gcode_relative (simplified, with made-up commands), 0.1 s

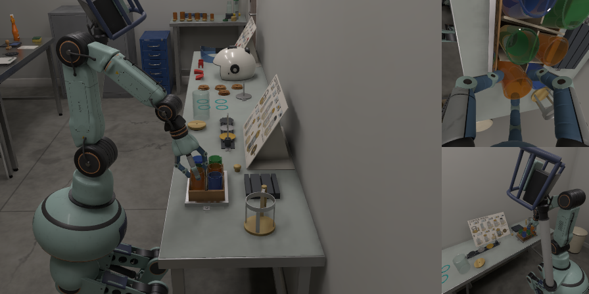R 319 -82 107, 32 -8 -94, 87 -38 32, 47, tips 0 -31 146, 28 15 146, -28 16 146. Base. Camera 291 -1430 878, 8 89 -45, 100 -9 -1

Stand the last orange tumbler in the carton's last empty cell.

G91 G1 X-0.1 Y-0.2 Z-5.2 A0.0 B0.0 C0.0 S31.9
